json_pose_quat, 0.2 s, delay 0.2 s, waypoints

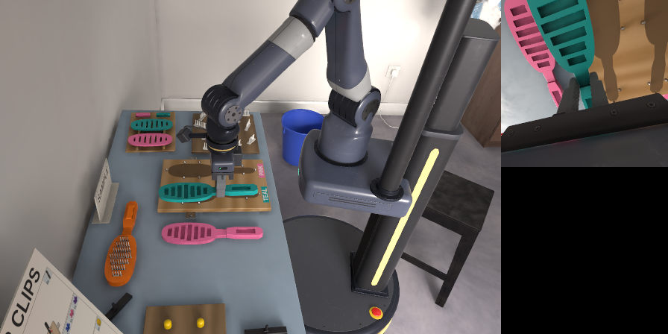R 366 317 77, 0 0 -100, 27 -96 0, 19. Base. Camera 237 1003 717, 7 -77 -63, -99 -15 8
{"arm": {"position": [0.366, 0.317, 0.077], "rotation": [0.002, -0.990, -0.138, 0.001], "gripper": 0.019}, "base": [0.000, 0.000, 0.000]}

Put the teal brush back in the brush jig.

{"arm": {"position": [0.369, 0.270, 0.051], "rotation": [-0.001, -0.993, -0.122, 0.002], "gripper": 0.000}, "base": [0.000, -0.001, -0.001]}
